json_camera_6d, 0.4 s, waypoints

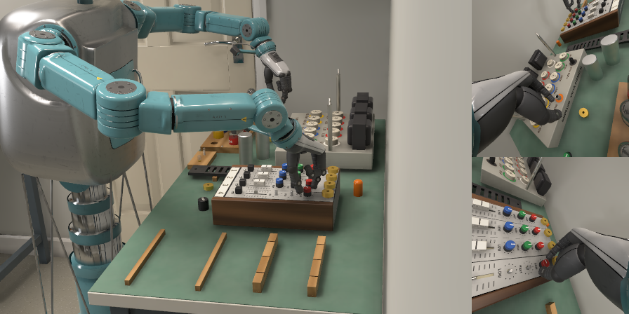R 154 61 1351, 6 93 36, 84 -24 48, 12, tips 15 28 124, 15 65 126, 6 43 74. L 127 -176 1870, 6 93 35, -67 -23 71, 12, tips 15 -28 124, 15 -66 125, 7 -44 74. Base. Camera 643, -6 -93 -36
{"right": {"position": [0.154, 0.061, 1.351], "rotation": [-0.532, -0.274, 0.801, 0.844, -0.241, 0.479], "gripper": 0.012, "thumb": [0.015, 0.028, 0.124], "index": [0.015, 0.065, 0.126], "middle": [0.006, 0.043, 0.074]}, "left": {"position": [0.127, -0.176, 1.870], "rotation": [-0.741, 0.278, -0.611, -0.669, -0.228, 0.708], "gripper": 0.012, "thumb": [0.015, -0.028, 0.124], "index": [0.015, -0.066, 0.125], "middle": [0.007, -0.044, 0.074]}, "base": [0.000, 0.000, 0.000]}

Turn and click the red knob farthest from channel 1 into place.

{"right": {"position": [0.154, 0.062, 1.351], "rotation": [-0.531, -0.275, 0.801, 0.845, -0.239, 0.478], "gripper": 0.003, "thumb": [0.015, 0.033, 0.124], "index": [0.016, 0.058, 0.126], "middle": [0.006, 0.043, 0.074]}, "left": {"position": [0.127, -0.176, 1.870], "rotation": [-0.741, 0.278, -0.611, -0.669, -0.228, 0.708], "gripper": 0.012, "thumb": [0.015, -0.028, 0.124], "index": [0.015, -0.066, 0.125], "middle": [0.007, -0.044, 0.074]}, "base": [0.000, 0.000, 0.000]}
